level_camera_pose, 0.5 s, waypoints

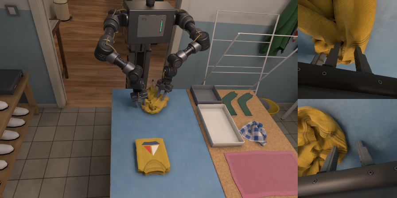R 57 1039 1038, 19 98 7, -92 21 -32, 42. L 193 996 1083, -19 95 -25, 80 0 -60, 33. Base. Camera 1889, 8 68 73, 99 -11 0
R514760510519598507408521468042 L548749521481595475580500440033 B500500500

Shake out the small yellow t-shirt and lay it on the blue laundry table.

R515762509520598507408521468042 L548750520
